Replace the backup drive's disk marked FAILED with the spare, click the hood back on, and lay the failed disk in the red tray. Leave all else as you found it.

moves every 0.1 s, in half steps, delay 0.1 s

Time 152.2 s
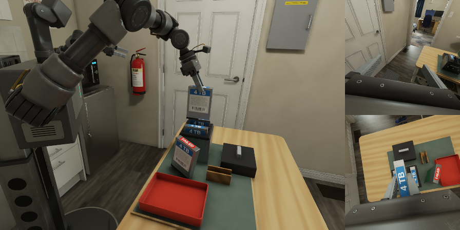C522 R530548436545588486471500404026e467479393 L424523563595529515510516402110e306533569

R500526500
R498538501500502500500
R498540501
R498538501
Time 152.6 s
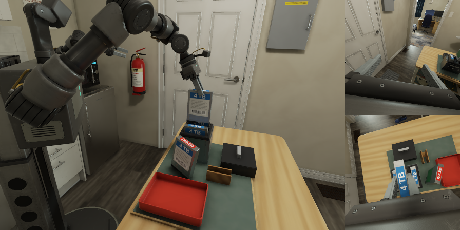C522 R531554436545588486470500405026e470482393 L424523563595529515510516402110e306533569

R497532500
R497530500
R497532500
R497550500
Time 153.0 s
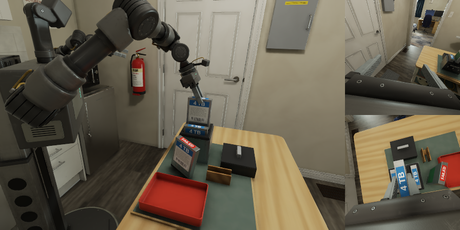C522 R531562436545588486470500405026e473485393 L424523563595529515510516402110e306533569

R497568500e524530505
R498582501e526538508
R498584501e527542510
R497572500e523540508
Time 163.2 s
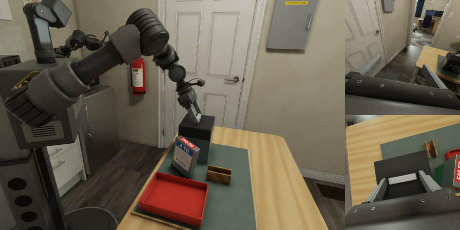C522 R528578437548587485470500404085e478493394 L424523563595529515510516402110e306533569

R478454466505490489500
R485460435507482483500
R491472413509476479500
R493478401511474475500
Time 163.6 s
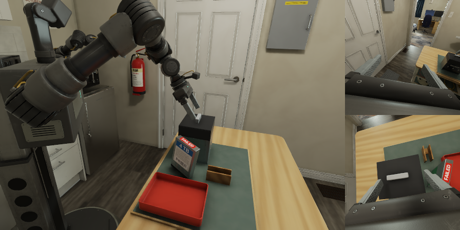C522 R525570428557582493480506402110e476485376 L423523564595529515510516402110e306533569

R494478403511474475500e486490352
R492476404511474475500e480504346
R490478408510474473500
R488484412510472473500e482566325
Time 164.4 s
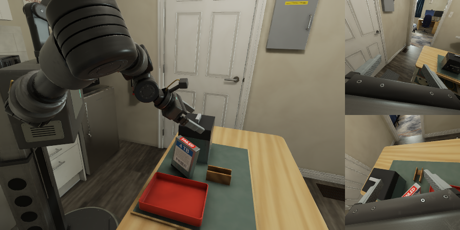C522 R520565392578554531523521405110e466510309 L424523563595529515510517402110e307533569

R479538481507480480500e442608404
R479542491507482483500e438580424
R480542497508484484500e442562441
R480542500508484484500e454570454
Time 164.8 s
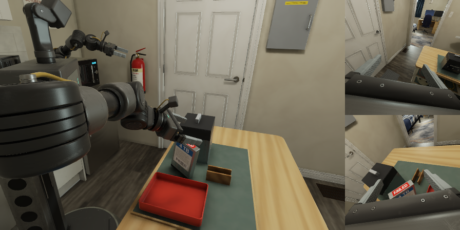C522 R516573388580541545539522410110e455527293 L424523563595529515510516402110e307533569

R480544500507484485500
R480546500507484485500
R477552502508482484500
R475558503509482481500
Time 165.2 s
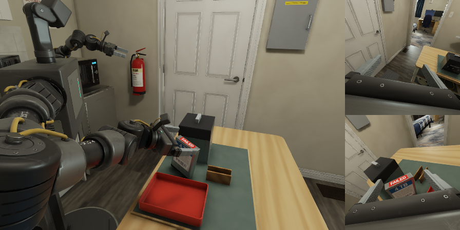C522 R511584388577529556552521417110e450542287 L424523563595529515510517402110e307533569

R472564503509480479500
R470570502511478477500
R470568502509480479500e521556519
R475552503507484483500e512548513
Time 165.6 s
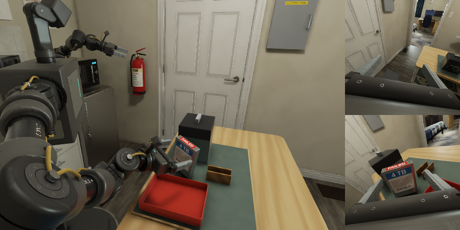C522 R505596388573516566564518425110e454553290 L424523563595529515510516402110e307533569

R485532503505490489500e506532508
R494512502
R497504502
hold
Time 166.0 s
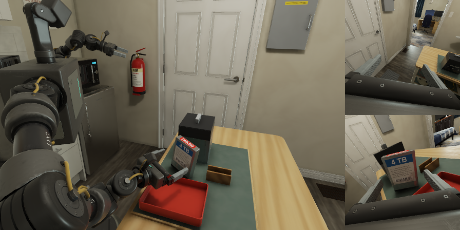C522 R503601389570510571569516429110e454557291 L424523563595529515510516402110e307533569

hold
R501500502
R507500507
R516500515500498500500
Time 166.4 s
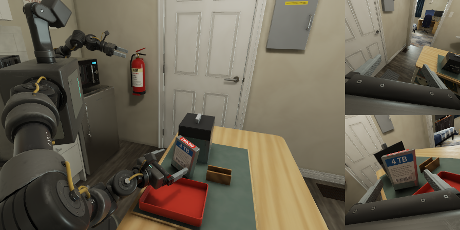C522 R503602389570510571569516429110e455557292 L424523563595529515510517402110e307533569

R524502527e517510513
R532504534e519518516
R536506536498500501500e525516521
R536506536e526516523
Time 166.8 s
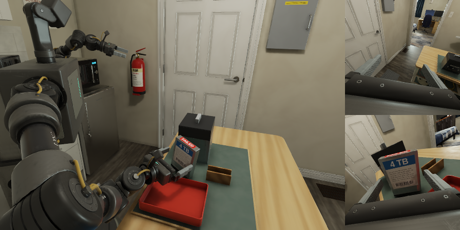C522 R510603397569510571570516430110e459560295 L424523563595529515510517402110e307533569

R530504530e521514519
R520502520500500500480e512512513
R508500511
R504500505
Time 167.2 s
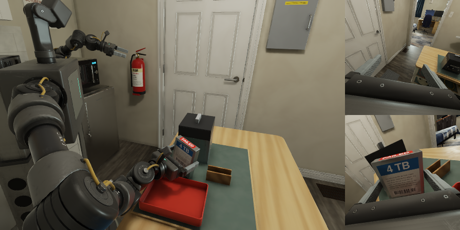C522 R514603401569510572570516430102e463562298 L424523563595529515510516402110e307533569

hold
hold
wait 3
R503486500
R503472500500502503500
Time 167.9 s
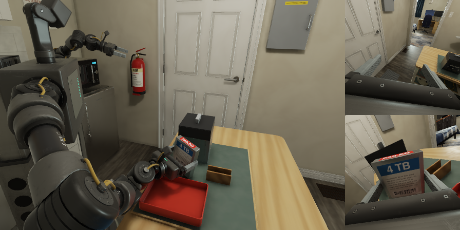C522 R514603401569511571570516430102e463562298 L424523563595529515510517402110e307533569

R503458500498506514500
R497454500494512526500
R498454497491514531500
R498458494489514533500
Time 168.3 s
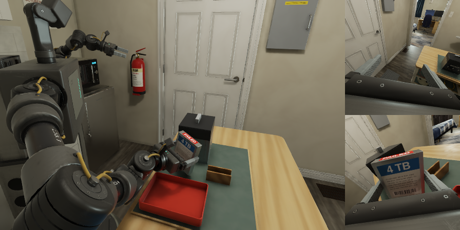C522 R514596401571523567563522425102e461553295 L424523563595529515510517402110e307533569

R498468487489516533500
R496476481489516533500
R497486472489516533500e511422512
R497494465489516533500e515432517 Le495494496
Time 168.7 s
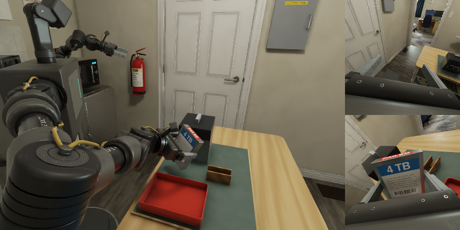C522 R514590397569548555546530417102e461539295 L424523563595529515510517402110e307533569

R497502458488516534500e511446515
R496508454488516534500e512460516
R495512452488518534500e508460514
R494514450488518534500e505464511
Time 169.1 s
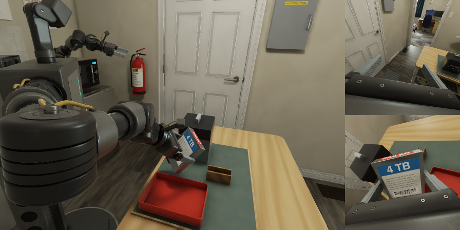C522 R513592387561567542529531409102e462529297 L424523563595529515510517402110e306533569

R492514451489516535500e503468510
R490512453489516535500e503470510
R490512453489516535500e504474512
R490512453488516534500
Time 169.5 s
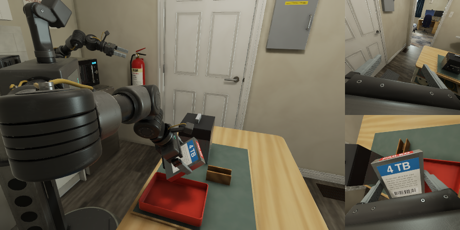C522 R511594378548582531512529405102e462524299 L424523563595529515510517402110e306533569

R490514455488516534500e512490513
R488518459489514535500e516500515
R488522467490514534500e520496520
R489526471490516534500
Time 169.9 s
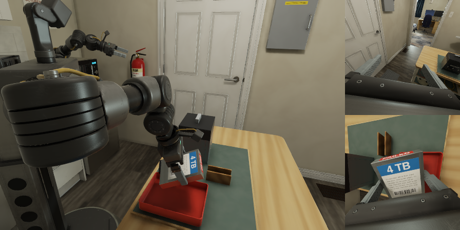C522 R509599368527595518493520402102e465522302 L424523563595529515510517402110e306533569

R490530475489516535500
R491530481489514535500
R491534487489516535500
R490536493489516533500
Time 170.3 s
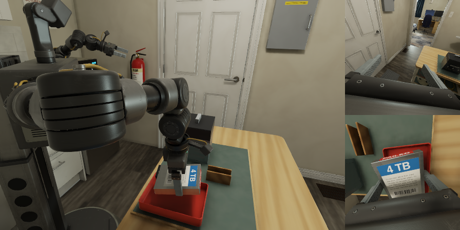C522 R508606364504600508478509403102e472521310 L424523563595529515510517402110e306533569

R492530496490512524500
R494520499493508517500
R496508501497504510500
hold
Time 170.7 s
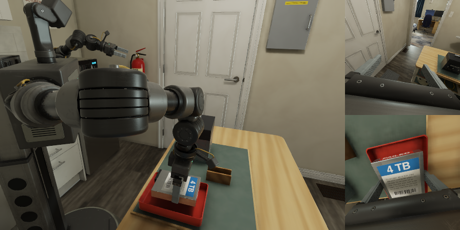C522 R507611363491600503471500404102e477522316 L424523563595529515510517402110e306532569

hold
R499510498
R500524500501500502500
R500538500
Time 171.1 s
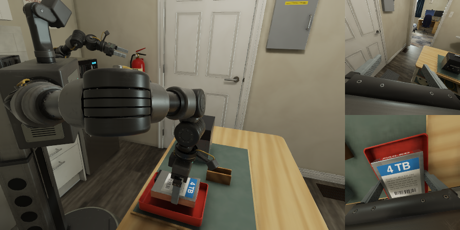C522 R506613363490599503471500404102e478524316 L424523563595529515510517402110e306533569

R500540500e509516509
R499532498
R498518501
R498506501
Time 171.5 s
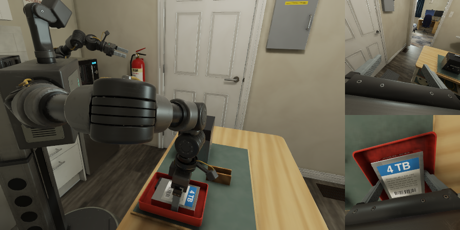C522 R507621363490599504471500404102e479527317 L424523563595529515510517402110e306533569

hold
hold
hold
R500502500500500500510
R500500500500500500507
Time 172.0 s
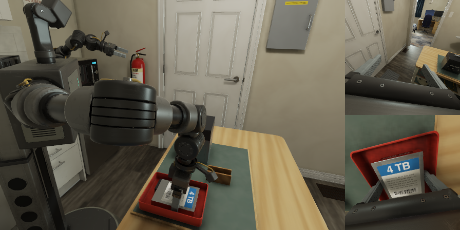C522 R507621363490599504471501404102e479527317 L424523563595529515510517402110e306533569

hold
hold
hold
R499496498
R499486498
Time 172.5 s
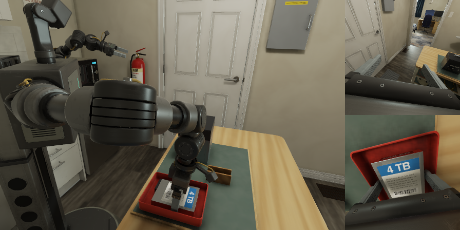C522 R507622363490599504471501404109e479527317 L424523563595529515510517402110e306533569

R500472500
R502452499498500494500
R502432499494500485500
R502420499491500474500
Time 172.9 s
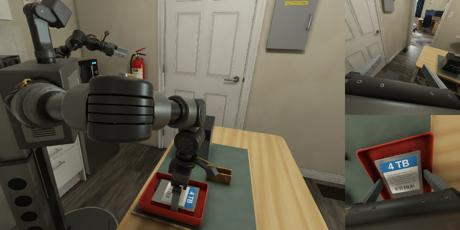C522 R507612363495600502471501404109e477522315 L424523563595529515510517402110e306533569

R499418498489500468500e475450489
R493420498488500467500e474442494
R487422499488500467500e472436498
R483426500488500467500e472436503
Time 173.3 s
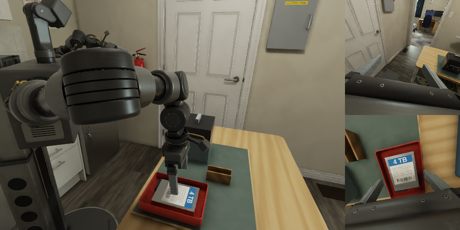C522 R506595363519598494471500404109e471511313 L424523563595529515510517402110e306533569

R482430499489502468500e469428512
R484448499494502478500e477444512
R490470500496500488500e487468509
R497488500496500495500
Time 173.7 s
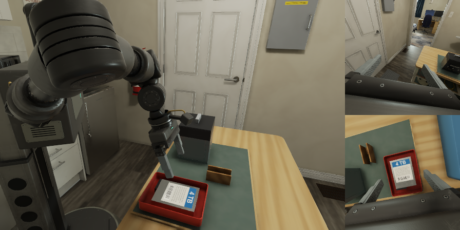C522 R503585363535593490471500404109e466500315 L423523563595529515510516402110e306532569

hold
hold
hold
hold
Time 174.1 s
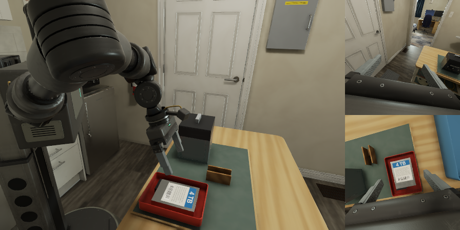C522 R503584363536593488470499404109e466500316 L424523563595529515510517402110e306532569

hold
hold
hold
hold
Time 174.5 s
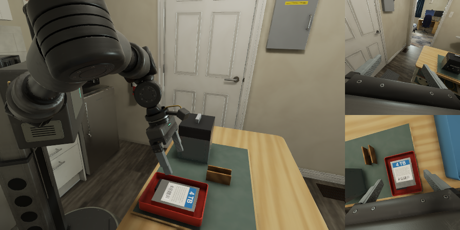C522 R503584363536593488470499404109e466500316 L424523563595529515510516402110e306532569

hold
hold
hold
hold
